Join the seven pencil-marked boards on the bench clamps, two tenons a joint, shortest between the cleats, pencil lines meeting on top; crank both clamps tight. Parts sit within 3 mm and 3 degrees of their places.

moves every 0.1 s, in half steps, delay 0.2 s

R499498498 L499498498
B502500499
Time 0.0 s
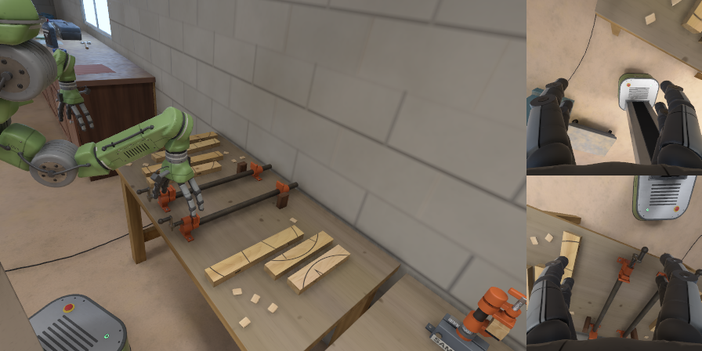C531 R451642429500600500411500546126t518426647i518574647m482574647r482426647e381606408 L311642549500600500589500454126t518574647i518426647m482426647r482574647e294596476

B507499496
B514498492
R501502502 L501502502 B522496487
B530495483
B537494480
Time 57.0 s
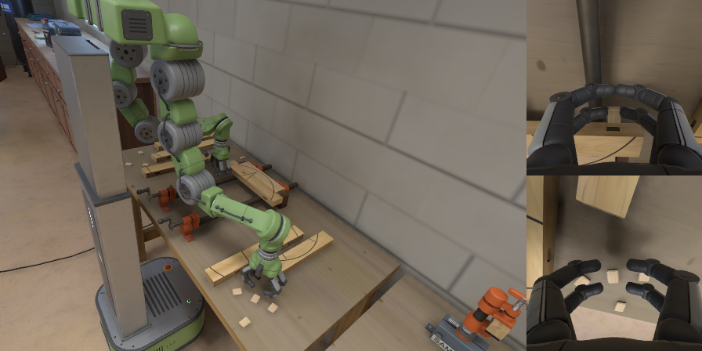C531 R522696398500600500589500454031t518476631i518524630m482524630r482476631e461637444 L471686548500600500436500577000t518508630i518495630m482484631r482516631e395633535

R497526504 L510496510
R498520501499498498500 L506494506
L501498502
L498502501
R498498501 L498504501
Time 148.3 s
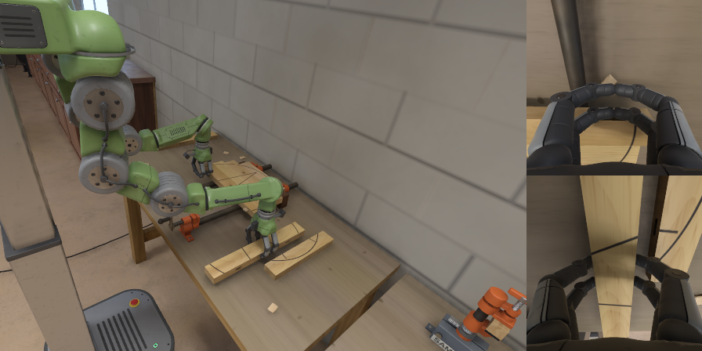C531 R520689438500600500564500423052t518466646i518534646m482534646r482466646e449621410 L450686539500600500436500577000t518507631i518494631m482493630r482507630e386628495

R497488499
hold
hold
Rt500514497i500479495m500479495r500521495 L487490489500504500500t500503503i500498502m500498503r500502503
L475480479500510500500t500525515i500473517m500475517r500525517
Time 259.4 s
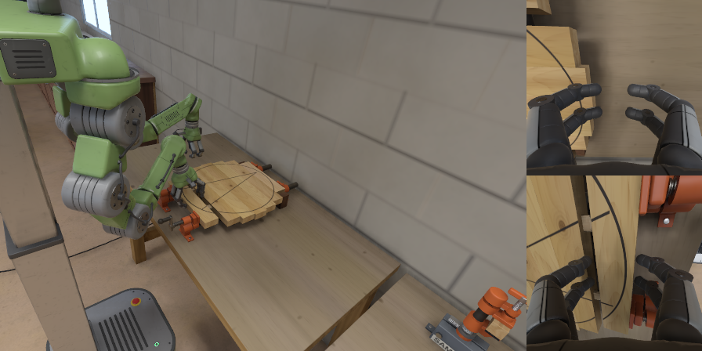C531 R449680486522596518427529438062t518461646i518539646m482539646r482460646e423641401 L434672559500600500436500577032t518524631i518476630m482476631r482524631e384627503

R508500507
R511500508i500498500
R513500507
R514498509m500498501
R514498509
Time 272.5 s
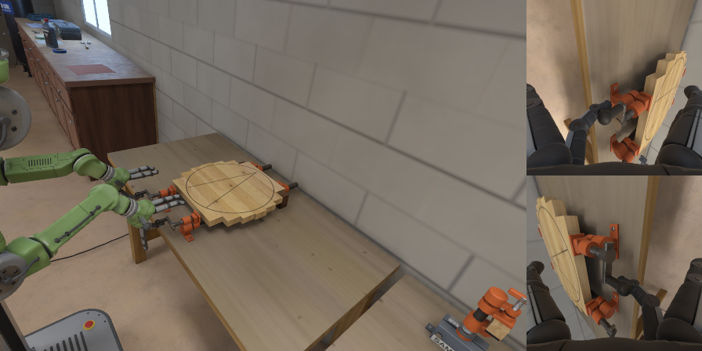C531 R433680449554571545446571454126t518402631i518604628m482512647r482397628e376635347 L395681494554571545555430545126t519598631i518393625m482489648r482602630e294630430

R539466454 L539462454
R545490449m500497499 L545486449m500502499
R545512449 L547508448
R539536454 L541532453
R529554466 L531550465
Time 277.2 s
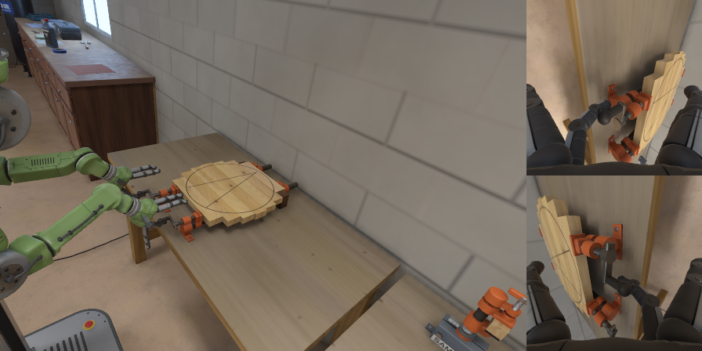C531 R436678449554571545446571454126t518402631i518604628m482512648r482397628e376636348 L397679495554571545555430545126t519598631i518393625m482488648r482602630e296631430

R541466453 L540464451
R547492448 L546490446
R545514449 L547512448
R537540455m500498500 L540536456m500502500
R528556467 L529554466
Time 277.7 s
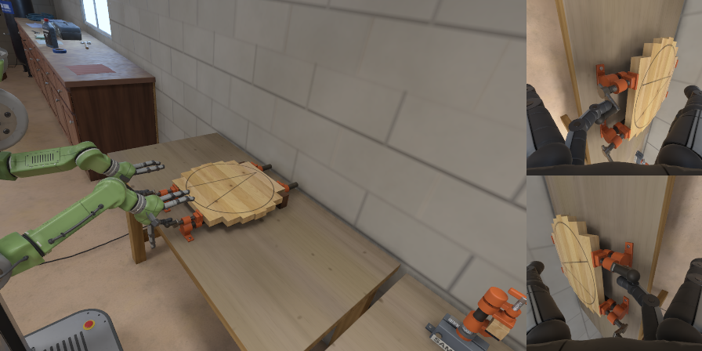C531 R446675438554571546446571454126t518402631i518604628m482509647r482397628e369633346 L408675483554571545555429545126t519598631i518393625m482490647r482602630e298632438

R512566484 L514566483
R497568504m500501500 L498568501m500499500
R483562523m500501500 L482562521
R470548537 L470550537m500499500
R460526549 L458530548m500501500
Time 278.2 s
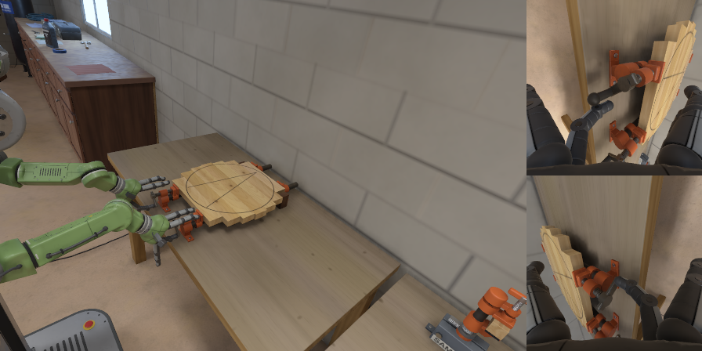C531 R447690437554571545446571454126t518402631i518604628m482508647r482397628e368635347 L409689482554571545555430545126t519598631i518393625m482492647r482602630e300634440

R454506554m500499500 L454508554m500501500
R458480552m500499500 L458482552
R463460545 L463462545
R476440531 L476442531
R488432516m500498499 L488432516
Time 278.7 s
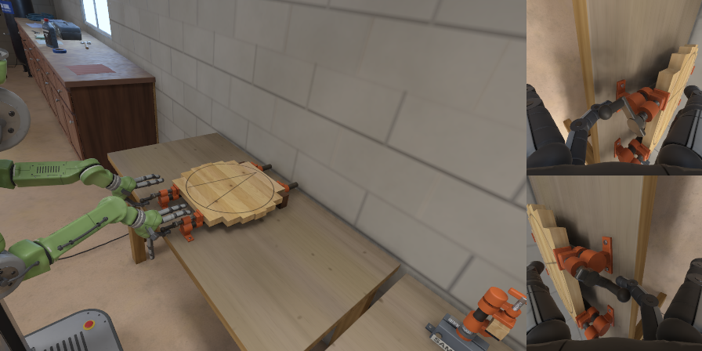C531 R436688450554571545446571454126t518402631i518604628m482510648r482397628e376637349 L398688495554571545555430545126t519598631i518393625m482490647r482602630e297633432

R504430495 L504430495
R519436476 L520434478m500502499
R533452460 L534450461
R541470450 L543468449
R545494449 L546494446
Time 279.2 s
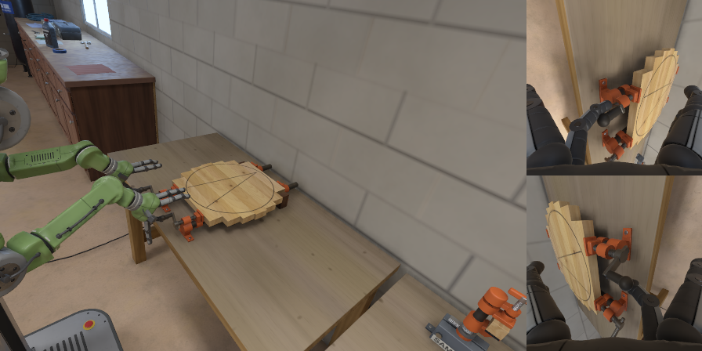C531 R439674447554571546446571454126t518402631i518604628m482511648r482397628e374635348 L401674492554571545555430545126t519598631i518393625m482489648r482602630e296631433

R543518449m500498500 L545516449
R536542458m500499500 L536542458
R527558470 L527558470
R511568487 L509568488
R497568504m500500499 L496568505
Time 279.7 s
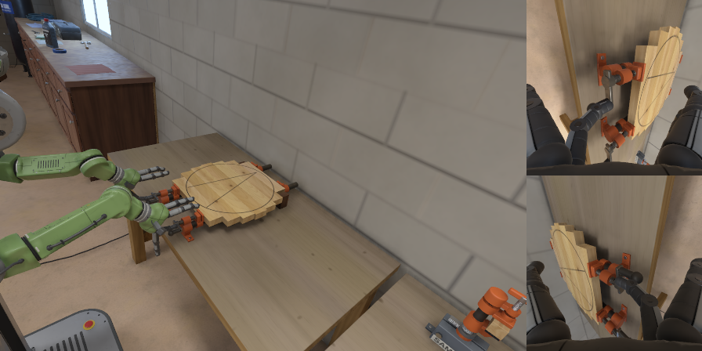C531 R449681435554571546446571454126t518402631i518604628m482508647r482397628e367634348 L411681481554571545555430545126t519598631i518393625m482492646r482602630e301633441

R482558521m500499500 L482558521
R472544533 L474544532
R472524536 L470526537
R474508532 L471510531
R483500518 L483502518
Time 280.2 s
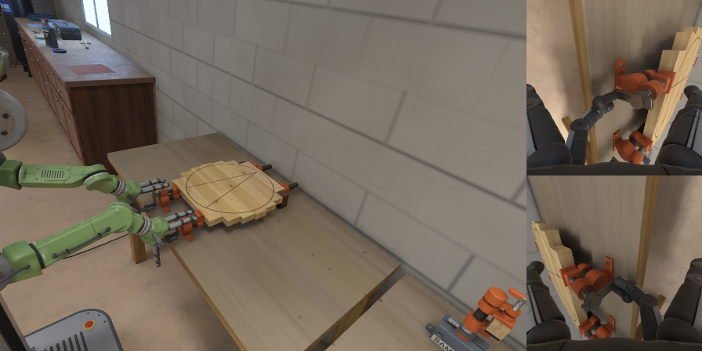C531 R445693441554571545446571454126t518402631i518604628m482507647r482397628e371636348 L407693486554571545555430545126t519598631i518393625m482492647r482602630e300635438

hold
L498498501m500501500
hold
R497498504 L497496504i500503503
R487488514 L489488513
R479480525 L481480524
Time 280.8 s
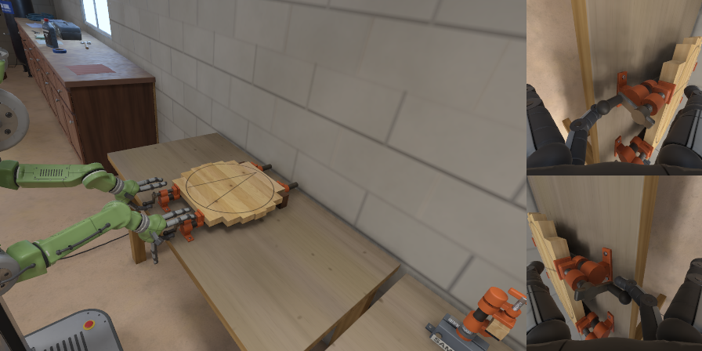C531 R443693443554571545446571454126t518402631i518604628m482507647r482397628e372637348 L405693489554571545555430545126t519598631i518393625m482491647r482602630e299634437

R481480524 L481480524
R486486517 L485486515
R489488513 L490490510
R491488512m500495498 L490490510
R490490510
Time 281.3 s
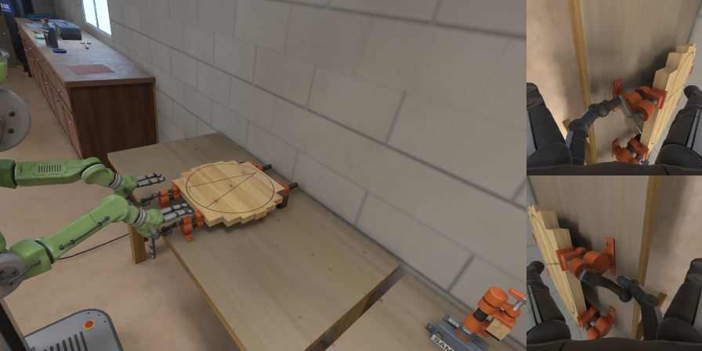C531 R440691447554571545446571454126t518402631i518604628m482513649r482397628e375637349 L402690493554571545555430545126t519598631i518396628m482486649r482602630e298633434

R491490509 L492492507
hold
hold
hold
R504498495 L503500494
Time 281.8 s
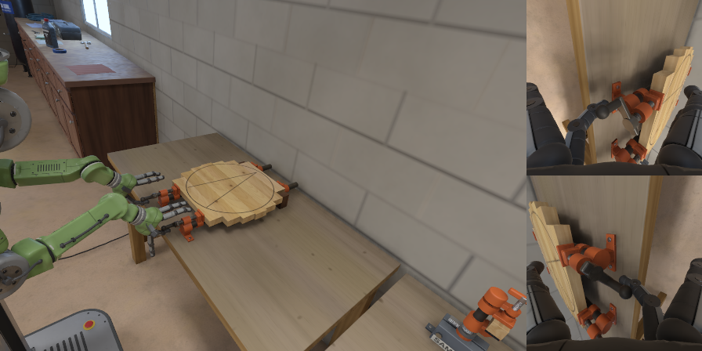C531 R439690448554571545446571454126t518402631i518604628m482515649r482397628e375637349 L401690494554571545555430545126t519598631i518396628m482484649r482602630e298633433

R509502488 L509504486
R508504482 L508506482
R500506479 L502506478
R485506472m500497499 L485504472
R468504465 L466502466
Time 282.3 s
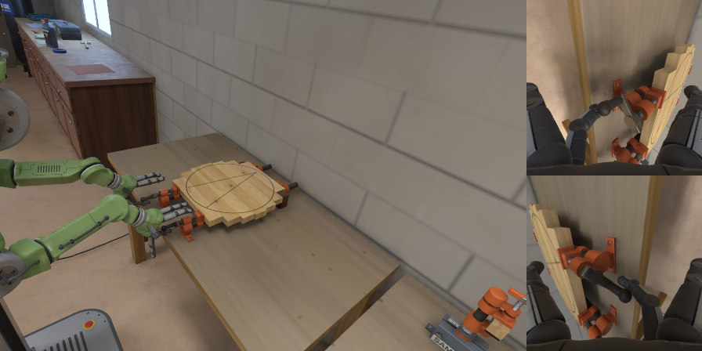C531 R440691446554571546446571454126t518402631i518604628m482508647r482397628e373636348 L402691491554571545555429545126t519598631i518396628m482491647r482602630e298633435

R456500460 L455500463
R455500463 L456500465
R472500477 L472500477
hold
hold
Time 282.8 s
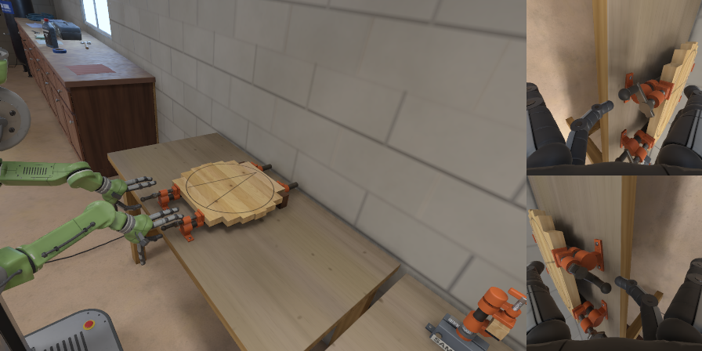C531 R431691437554571546446571454126t518402631i518604628m482508647r482397628e372633337 L393691483554571545555430545126t519598631i518396628m482492647r482602630e287630434

hold
hold
hold
L501500497
hold
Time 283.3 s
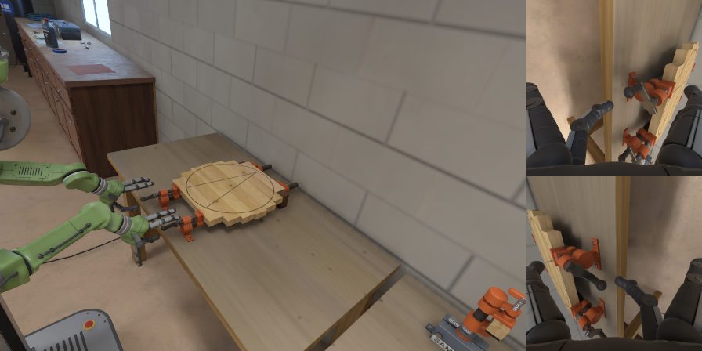C531 R432691437554571545446571454126t518402631i518604628m482508647r482397628e372633337 L393691483554571545555430545126t519598631i518396628m482492647r482602630e287630434

hold
hold
R500484487496506505500t500529515i500465518m500551502r500535518 L488484499496494505500t500476516i500530519m500437501r500472517
R497466470491512512500t500524516i500470519m500566500r500529519 L474466498491490509500m500434500
R495444453487518518500i500477513r500522513 L459446495483484516500
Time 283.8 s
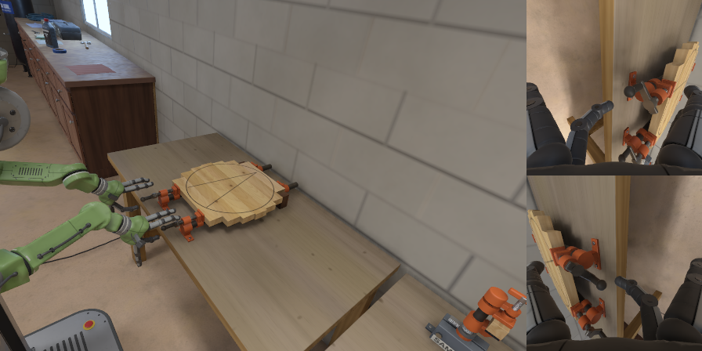C531 R431691436554572544444570454126t518408635i518597634m482518649r482404634e372633337 L393690483553572545555431547126t519593635i518402633m482480651r482597634e287630435

R493430440483522523500 L448432496479478520500
R493422433481526528500 L440420498477474524500
R494418430482528530500 L437418497475472525500e521492489
R496420429482528530500r500501500e483492532 L437420497472472524500e530500488
R496426434484526529500e493502524 L443426499472474520500e539502488
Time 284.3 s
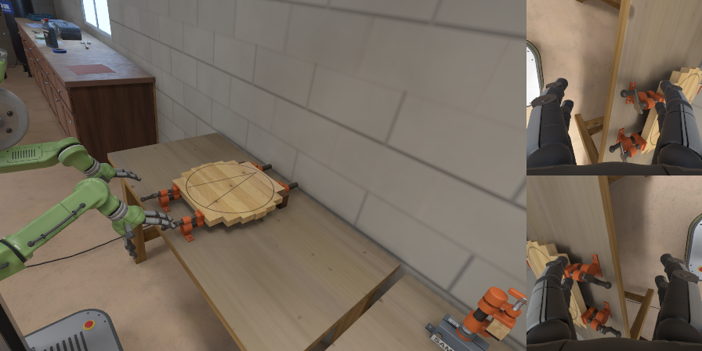C531 R429673420543587524423549460126t518426647i518574646m482573647r482425647e367628338 L378673481531587538554451568126t519574647i518426647m482427647r482575646e287625432

R497440447488520525500e495506525 L454440500477478517500e539502493
R498454462493516520500 L468456499483484511500
R500476479495510512500 L482476501
L494492501497496504500
Re500488500 Le505502504
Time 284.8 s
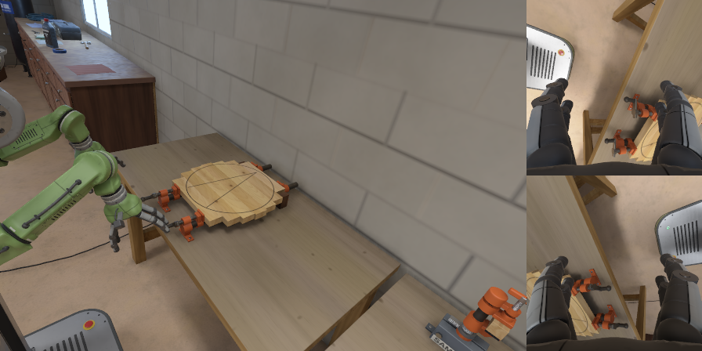C531 R428660408529595511410531470126t518426647i518574647m482574647r482426647e365628346 L368660481516595526547470583126t519574647i518426647m482426647r482574647e294625429

hold
hold
hold
hold
hold
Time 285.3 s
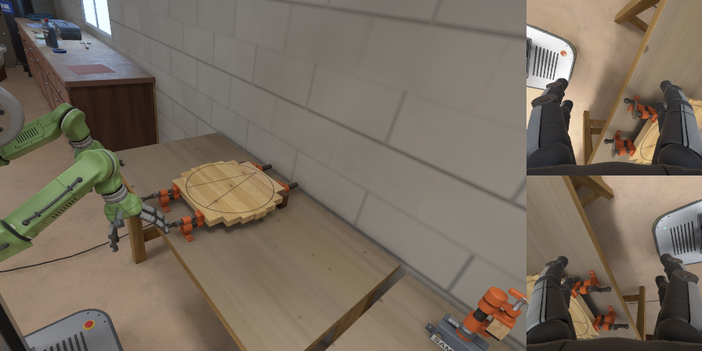C531 R428660408529595510410530470126t518426647i518574647m482574647r482426647e365626345 L367660481514595526546470583126t519574647i518426647m482426647r482574647e294625430

hold
hold
hold
hold
hold
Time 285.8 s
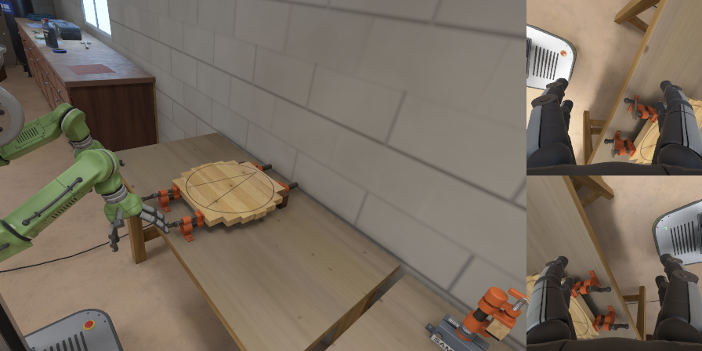C531 R428660408529595510410530470126t518426647i518574647m482574647r482426647e365626345 L367660481514595526546470583126t519574647i518426647m482426647r482574647e294625430

done
